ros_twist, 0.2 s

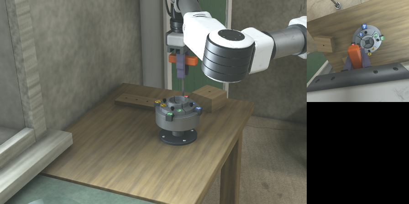R 594 -145 182, 0 0 -100, 45 89 0, 19. Base. Camera 695 1112 687, -1 -90 -43, -100 3 -3

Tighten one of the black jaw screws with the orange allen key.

twist: {linear: {x: 0.000, y: 0.000, z: 0.000}, angular: {x: 0.01, y: 0.00, z: -0.97}}
gripper: {position: 0.000}
cmd_vel: {linear: {x: 0.000, y: 0.000}, angular: {z: 0.00}}
